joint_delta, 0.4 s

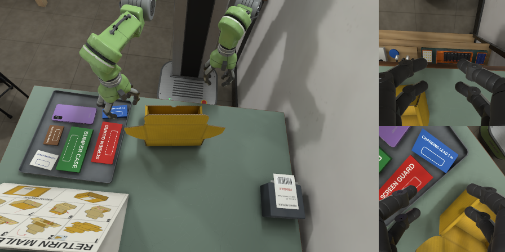R joints 6 25 60 26 58 -145 -85, 618 -257 137, 0 0 -100, -73 68 0, 66, tips 18 -41 146, 18 41 146, -18 41 147, -18 -40 146. L joints -19 -27 85 64 103 165 34, 443 80 114, 7 0 -100, -3 100 0, 39, tips 18 28 147, 18 -28 147, -18 -28 147, -18 28 146. Torso joints 676. Base. Camera 976 -60 808, -41 6 -91, -7 99 10

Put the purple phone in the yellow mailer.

R500496505499501498502499t500501500i500500500m500500500r500500500 L499495504501499501500501t500500500i500499500m500500500r500500500 B500500500
